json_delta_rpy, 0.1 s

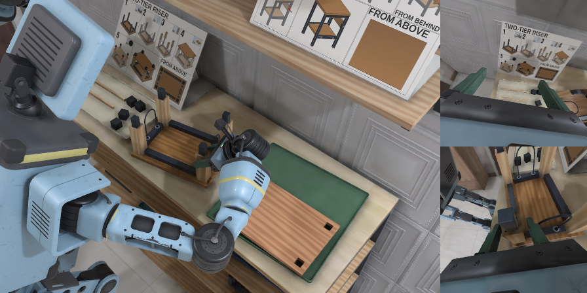R 476 -277 114, -19 74 -65, 97 25 0, 54. L 489 341 351, 76 0 -65, -1 -100 -1, 110. Base. Camera -161 -914 1158, 50 45 -74, 67 -74 1

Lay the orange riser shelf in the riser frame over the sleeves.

{"right": {"position": {"x": 0.0, "y": -0.7, "z": 6.2}}}
